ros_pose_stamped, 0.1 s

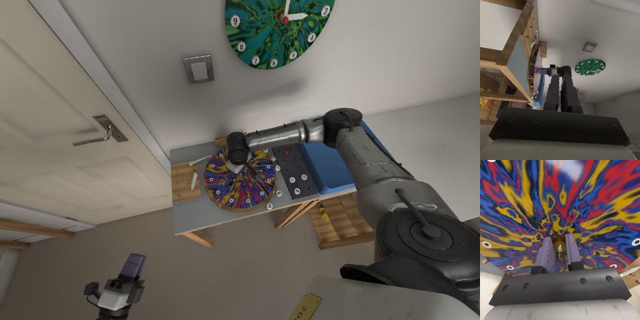R 448 -274 37, -8 -1 -100, -16 99 0, 21. L 418 163 118, 57 -82 2, -1 1 100, 8. Base. Head -43 59. Camera 209 -46 693, 37 -35 -86, -69 -73 0
right_pose: {position: {x: 0.4484, y: -0.2744, z: 0.0372}, orientation: {x: 0.078, y: -0.996, z: 0.003, w: 0.040}}
right_gripper: {position: 0.0212}
left_pose: {position: {x: 0.4183, y: 0.1634, z: 0.1177}, orientation: {x: 0.669, y: 0.207, z: 0.212, w: 0.681}}
left_gripper: {position: 0.0080}
base: {forward: 0.0000, left: 0.0000, turn_left: 0.000}
head: {pan: -0.758, tilt: 1.038}

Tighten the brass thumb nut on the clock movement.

right_pose: {position: {x: 0.4484, y: -0.2749, z: 0.0374}, orientation: {x: -0.148, y: -0.988, z: -0.006, w: 0.039}}
right_gripper: {position: 0.0185}
left_pose: {position: {x: 0.4184, y: 0.1635, z: 0.1178}, orientation: {x: 0.669, y: 0.207, z: 0.212, w: 0.681}}
left_gripper: {position: 0.0090}
head: {pan: -0.759, tilt: 1.037}
